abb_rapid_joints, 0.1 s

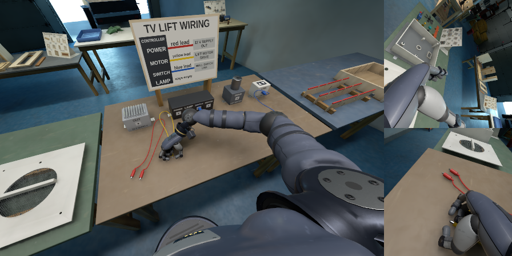R joints 59 38 -79 95 102 -60 -30, 425 -52 -2, -36 6 -93, 16 99 0, 13, tips 17 27 106, 17 67 107, 6 43 75, -10 40 66, -21 39 59. L joints 30 105 3 133 -127 90 0, 451 470 479, 99 9 -11, 13 -91 40, 96, tips 15 12 123, 21 -106 124, 4 -106 125, -13 -107 122, -28 -104 102. Torso joints 696. Base. Head -22 49. Camera 122 -29 564, 61 -24 -76, -37 -93 0
T_ROB_R: MoveAbsJ [58.8,38.0,-79.2,94.6,102.3,-59.5,-30.4], vmax, fine, tool0;
T_ROB_R: g_MoveTo 12.7;
T_ROB_R: Set_thumb [17.1,27.3,106.2];
T_ROB_R: Set_index [17.3,66.8,107.5];
T_ROB_R: Set_middle [6.1,43.2,74.5];
T_ROB_R: Set_ring [-10.4,40.3,65.8];
T_ROB_R: Set_little [-21.1,39.1,59.4];
T_ROB_L: MoveAbsJ [29.9,105.1,3.2,132.9,-126.8,89.6,0.5], vmax, fine, tool0;
T_ROB_L: g_MoveTo 96.0;
T_ROB_L: Set_thumb [15.0,12.0,123.1];
T_ROB_L: Set_index [21.1,-105.6,124.2];
T_ROB_L: Set_middle [4.0,-106.2,125.3];
T_ROB_L: Set_ring [-12.6,-106.9,121.5];
T_ROB_L: Set_little [-28.1,-104.4,102.2];
Set_torso [695.9];
Set_base [0.0,0.0,0.0];
Set_head [-21.8,49.3];

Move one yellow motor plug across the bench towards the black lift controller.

T_ROB_R: MoveAbsJ [59.4,36.4,-78.2,90.2,103.7,-61.3,-33.1], vmax, fine, tool0;
T_ROB_R: g_MoveTo 12.5;
T_ROB_R: Set_thumb [17.1,27.2,106.7];
T_ROB_R: Set_index [16.7,66.8,107.3];
T_ROB_R: Set_middle [6.0,43.2,74.8];
T_ROB_R: Set_ring [-10.5,40.4,65.8];
T_ROB_R: Set_little [-20.7,39.1,59.4];
T_ROB_L: MoveAbsJ [29.8,105.1,3.3,132.8,-126.9,89.6,0.5], vmax, fine, tool0;
Set_base [-0.1,0.0,0.0];
